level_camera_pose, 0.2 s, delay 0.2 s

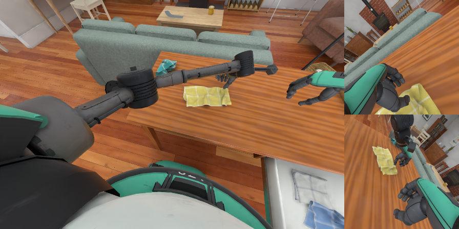R 453 360 259, -3 100 5, -65 -5 76, 27, tips 15 26 125, 21 68 125, 4 67 125, -12 68 122, -27 70 109. L 251 436 417, 1 100 4, -16 4 -99, 30, tips 15 -24 124, 21 -70 125, 4 -69 125, -13 -70 122, -27 -72 110. Base. Head 15 54. Camera 1276, -3 87 48, 100 3 0
R613590315497600505435495576027t500500500i500500500m500500500r500500500l500500500 L563609354501600504484504401030t500500500i500500500m500500500r500500500l500500500 B500500500 E500500

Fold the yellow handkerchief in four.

R614590315497600505435494576027 L565619357501600501485501401020t500494499i500502500m500502500r500501500l500501500
